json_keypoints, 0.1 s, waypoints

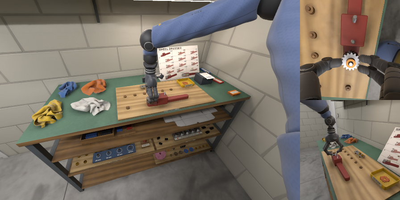R 752 -89 67, 1 0 -100, -99 -16 -1, 41, tips 0 -32 159, 15 32 160, -15 32 161. Camera 143 -14 511, 79 -9 -60, -12 -99 0
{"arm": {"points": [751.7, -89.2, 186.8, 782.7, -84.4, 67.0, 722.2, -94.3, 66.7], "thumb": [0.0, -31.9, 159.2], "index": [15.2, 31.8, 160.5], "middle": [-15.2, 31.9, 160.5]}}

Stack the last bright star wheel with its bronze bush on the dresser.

{"arm": {"points": [751.4, -89.1, 182.8, 775.4, -85.9, 63.0, 729.5, -92.8, 62.7], "thumb": [0.0, -24.4, 156.1], "index": [15.2, 25.7, 158.4], "middle": [-15.2, 26.3, 158.7]}}
